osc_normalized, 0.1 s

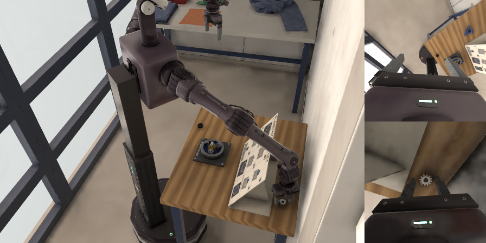R 336 -646 28, 0 0 -100, 96 -29 0, 52. L 486 162 480, 0 0 -100, 0 -100 0, 110. Base. Camera -434 -1274 1428, 31 66 -68, 87 -49 -7

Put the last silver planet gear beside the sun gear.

[0.000, 0.001, -0.003, 0.000, 0.000, 0.000, 0.05, 0.000, 0.000, 0.000, 0.000, 0.000, 0.000, -1.00, 0.000, 0.000, 0.000]
